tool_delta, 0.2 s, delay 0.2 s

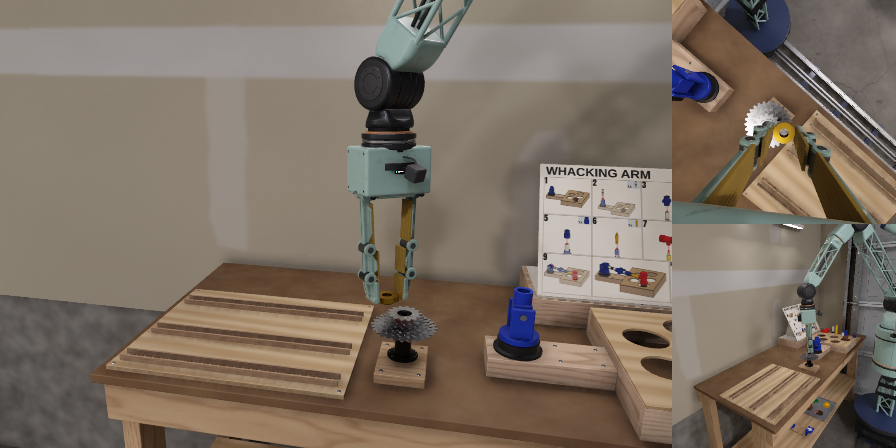R 92 359 874, 2 100 -8, -93 -1 -37, 41. Base. Camera 519, 0 27 96, 100 -1 0

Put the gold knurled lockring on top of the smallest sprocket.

R501467512503493472490 B500500500
